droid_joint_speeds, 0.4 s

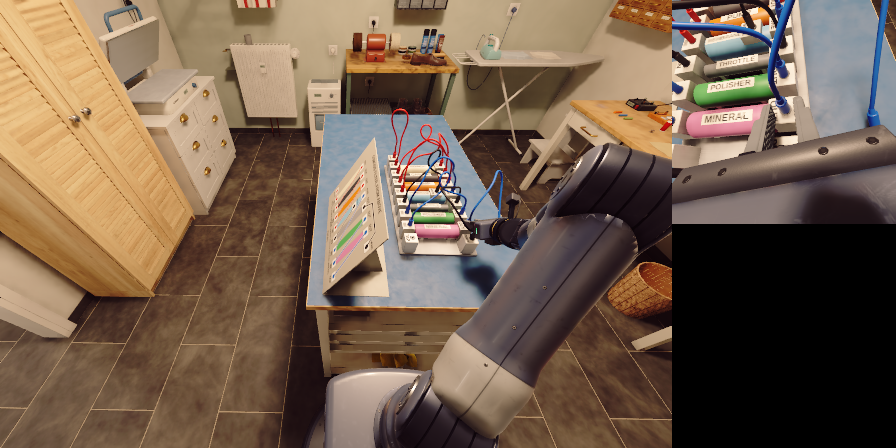R joints 40 45 91 -95 -35 -120, 575 -264 96, 77 10 -63, 15 -99 2, 24. Torso joints 517. Base. Camera 20 154 692, 68 1 -74, 2 -100 0

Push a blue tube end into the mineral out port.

[0.18, -0.26, 0.22, -0.16, -0.13, 0.05, 0.78, 0.000, 0.000, 0.000, 0.000]
